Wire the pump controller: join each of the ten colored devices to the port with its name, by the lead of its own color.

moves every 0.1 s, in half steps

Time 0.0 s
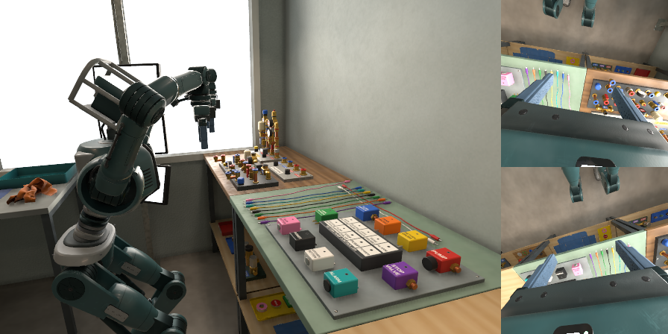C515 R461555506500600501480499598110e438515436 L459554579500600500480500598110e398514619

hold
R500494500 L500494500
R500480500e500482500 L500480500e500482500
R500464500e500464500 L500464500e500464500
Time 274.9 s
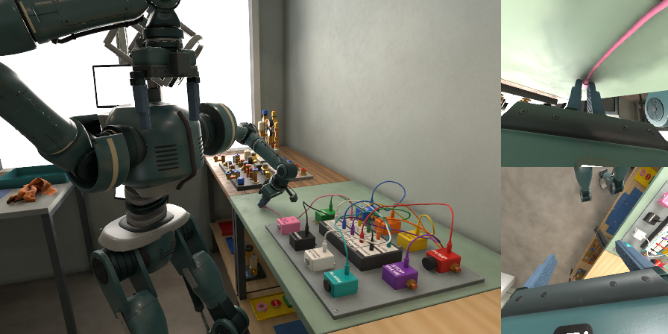C515 R464522395501600500555499583110e400489364 L510630554456579543430501428010e494560589

hold
hold
hold
hold
L500486496496498500500
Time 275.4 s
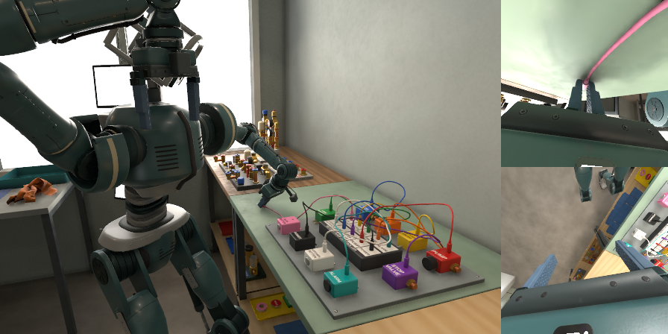C515 R464522395501600500555499583110e400489364 L510630554456579543430501428010e494560589

L500472492490490496500
L501466488480466489500
L501460486475438483500
L503454480481414481500
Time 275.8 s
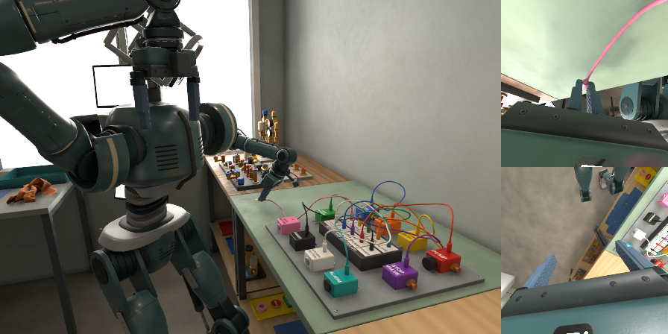C515 R464522395500600500555499583110e400489364 L510623552455587520451495413010e479566590

L507448472493400486500
L511448466502392496500e461536486
L514452465508390506500e480522491
L516458461511392514500e494494504
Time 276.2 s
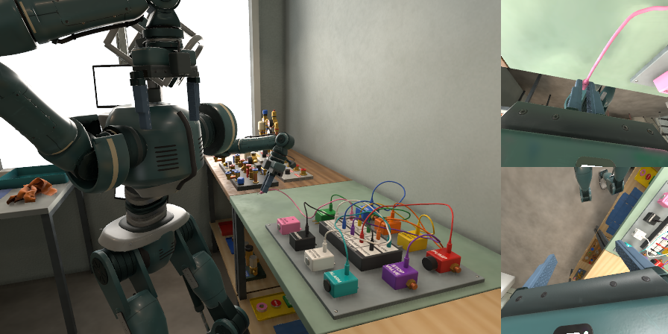C515 R464522395500600500555499583110e400490364 L512610544460590481538497407010e468574588

L518464459513392521500e500486506
L520468457517394529500e506492504
L522472457517396535500
L524476457518398539500e514512495
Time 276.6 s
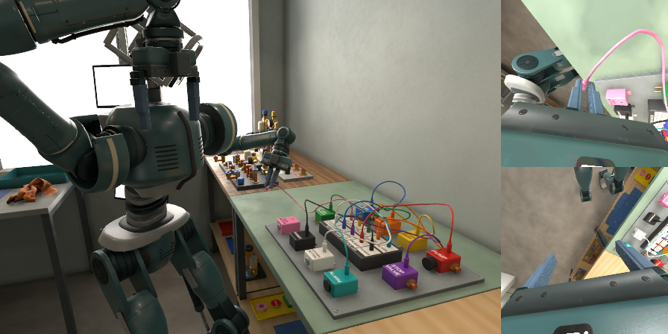C515 R464522395501600500555499583110e400489365 L516604535464586463588517455010e469572588

L522482457518400543500e512510497
L522486457518402547500e514496501
L524488459518404553500e516488505
L524490459518406555500e516496501
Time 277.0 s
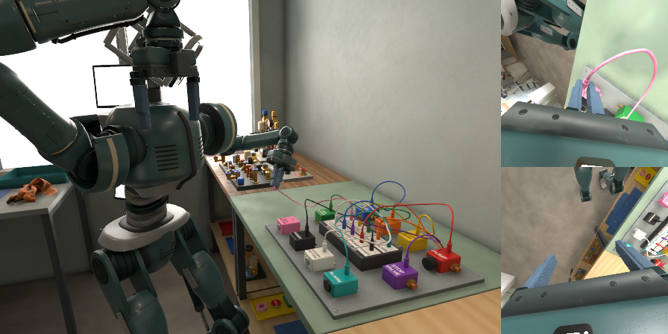C515 R464522395501600500555499583110e400489364 L521601526469580449582550528010e473572588

L522492459518408559500e514516493
L522492459515410561500e514520491
L522492459515410565500e516506497
L520490459515414569500e518510493
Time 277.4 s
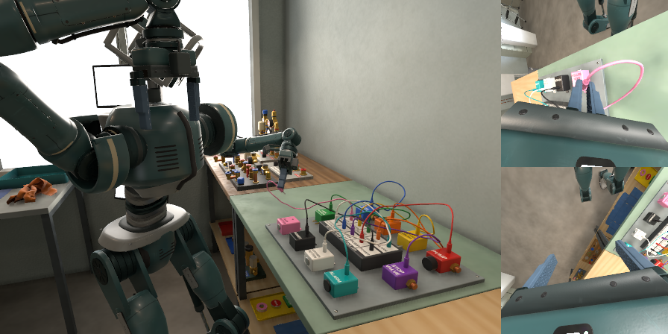C515 R464522395500600500555499583110e400490364 L526599517473574438516567573010e476574587

L520490457515416571500e518508495
L520492453515416571500
L520494451515418573500
L520496447513420577500
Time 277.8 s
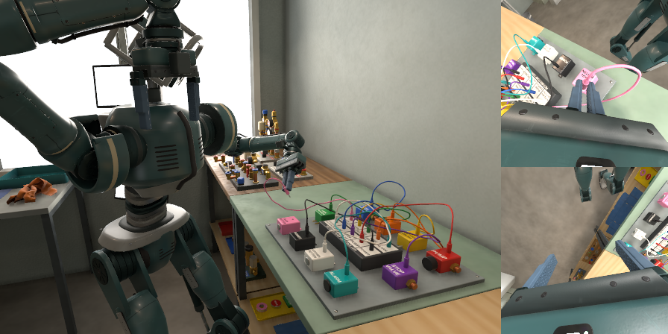C515 R464522395501600500555499583110e400489364 L531597505478567429430540560010e482573587

L520504445509426574500
L518522451507440562500
L516538463506456544500e528480501
L509542478503476524500e518486501
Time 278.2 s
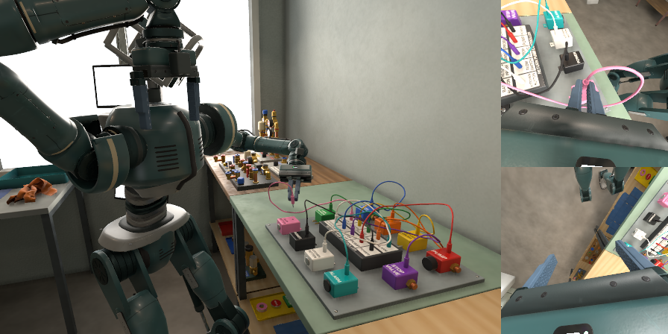C515 R464522395500600500555499583110e400490364 L534603495481563424403502526010e489568588

L500538494
L500526500
L500514502
hold
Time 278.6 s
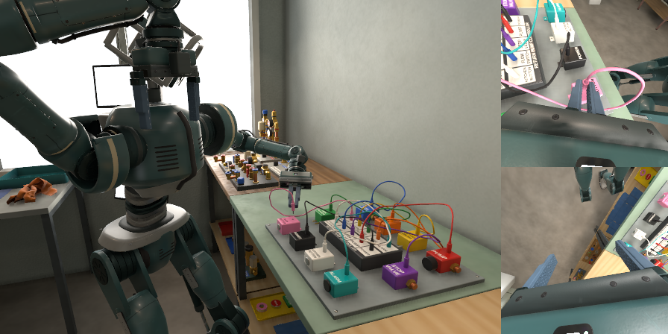C515 R464522395501600500555499583110e400490365 L534608495481562424403501525010e490568587

hold
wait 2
L498506496
L498512494500502500500
L500514496
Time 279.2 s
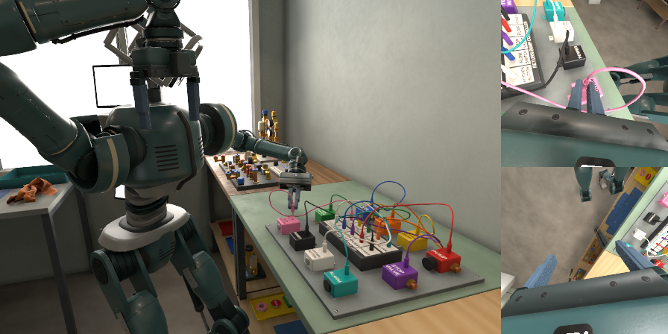C515 R464522395501600500555499583110e400490365 L534609494481562424403501525010e490568587

L500514500
L500516500
L500518500
L500518500
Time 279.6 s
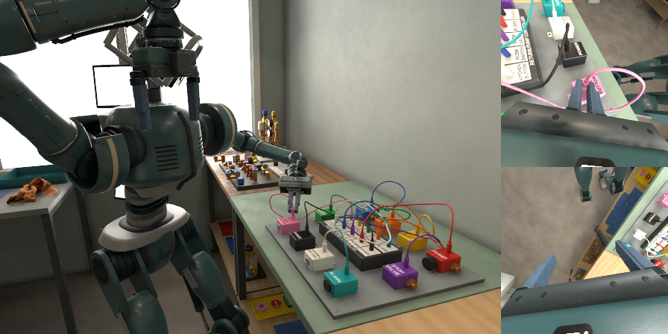C515 R464522395501600500555499583110e400490365 L534613494480562424403501526010e491568587

L500518500
L500520500
L500522500
L500526500502500500500
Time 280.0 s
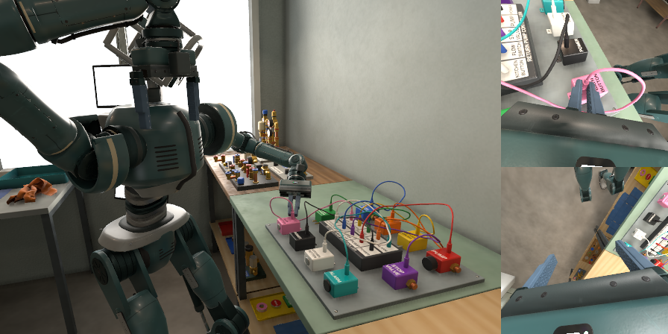C515 R464522395501600500555499583110e400489365 L534615494480561424403501526010e491569587

L500526500
L500528502
hold
L500526502
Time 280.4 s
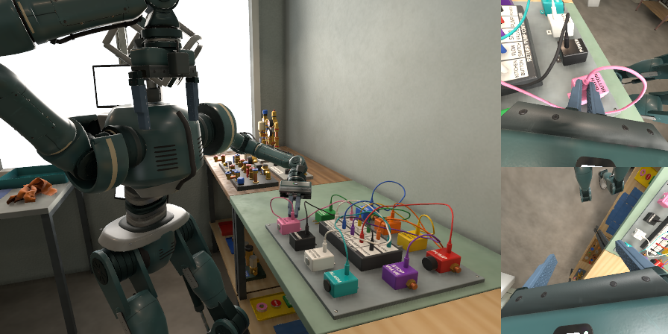C515 R464522395501600500555499583110e400490364 L534616494480560423403502526010e490570586

hold
L500522502
L500510502504500500500
L500500500500500500500
L500496500
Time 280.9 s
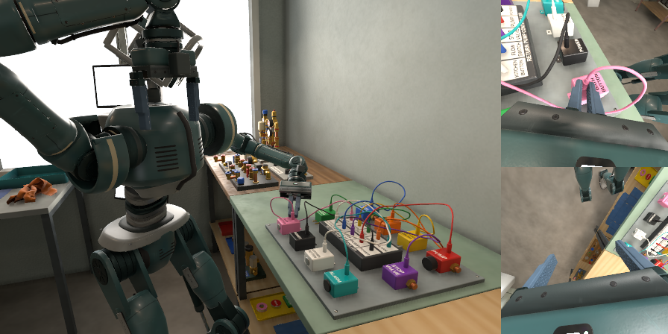C515 R464523395500600500555499583110e400490364 L534616494480560422403501526010e490571586

hold
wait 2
L500500500
hold
hold
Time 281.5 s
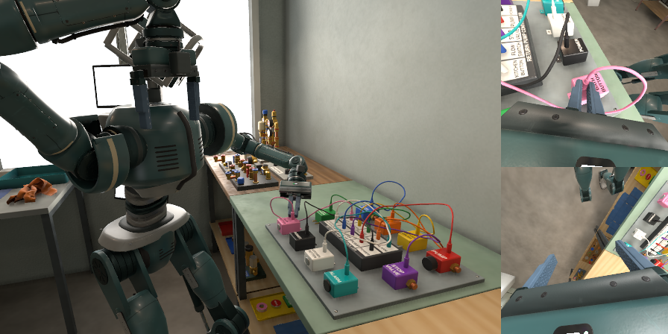C515 R464522395501600500555499583110e400489365 L534616494480560423403501526010e490570586

hold
L500500500500500500510
L500500500500500500509
hold
hold
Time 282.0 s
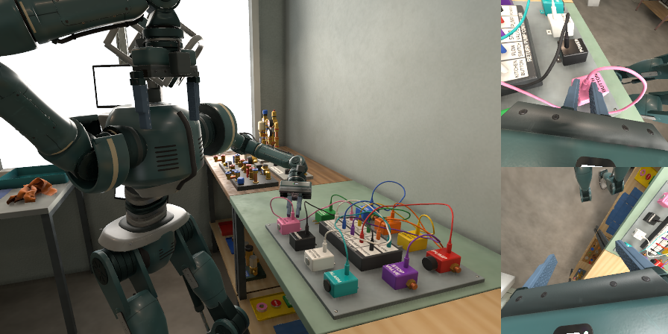C515 R464522395501600500555499583110e400490365 L534616494480560423403502526019e490570586

L500496504
L503488516
L507474528
L510456538
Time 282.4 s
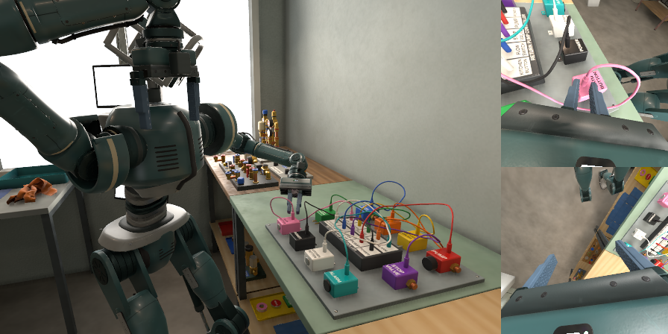C515 R464522395500600500555499583110e400490365 L535613497480560423403502526019e488570587

L510436544498500500521e476506503
L510418544e478518497
L508406540e490510498
L509400534
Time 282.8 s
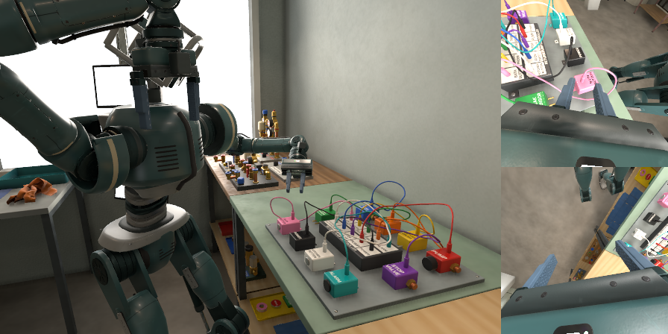C515 R464522395500600500555499583110e400490365 L537598506481560422403502526035e483572587

L507402528
L505416522
L503434518
L501454512
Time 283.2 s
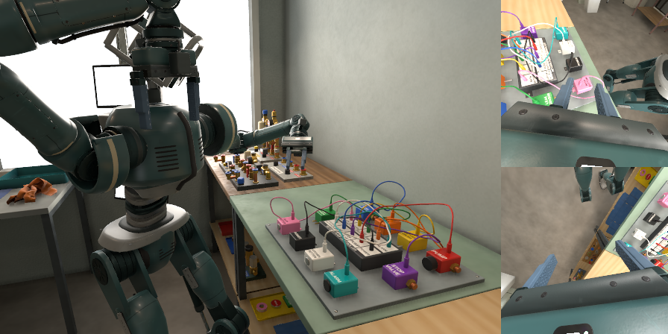C515 R464522395501600500555499583110e400490365 L539579512481560422403502526040e486570588

L502472506
L502484504
hold
L500498500
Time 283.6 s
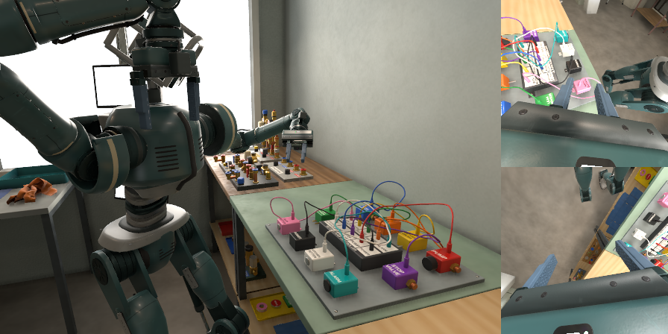C515 R464522395501600500555499583110e400490365 L539573513480560422403502526040e487569588

hold
hold
hold
hold
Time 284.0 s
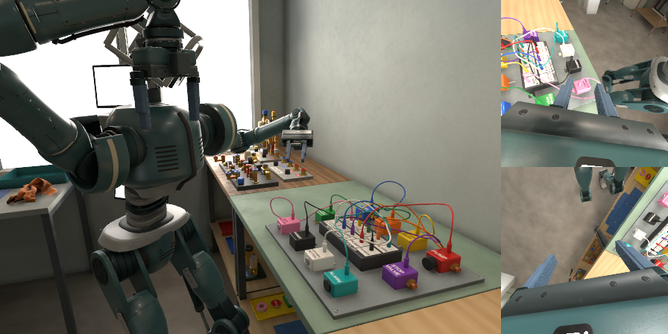C515 R464522395501600500555499583110e400490365 L539573513480560422403502526040e487569588

hold
hold
hold
hold
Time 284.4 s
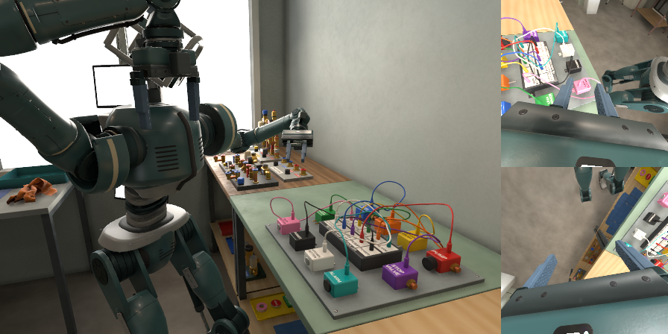C515 R464522395501600500555499583110e400490365 L539573513480560422403502526040e487569588

done
